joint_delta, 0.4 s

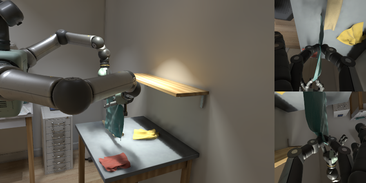R joints 92 57 -89 102 -38 33 -20, 578 -90 269, 10 86 -50, -99 12 0, 0, tips 0 -1 142, 23 77 145, 0 9 150, -23 77 145. L joints 127 32 -117 96 -66 35 -20, 564 134 276, 2 -24 -97, 100 7 0, 0, tips 0 10 146, 23 -83 144, 0 -6 148, -23 -84 143. Torso joints 702. Base. Camera 227 -1034 560, 42 88 -22, 91 -41 7

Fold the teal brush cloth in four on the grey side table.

R465519493527522477482500t500520488i500501500m500456468r500501500 L473525505549520457525501t500472483i500495496m500542469r500496497 B500500500
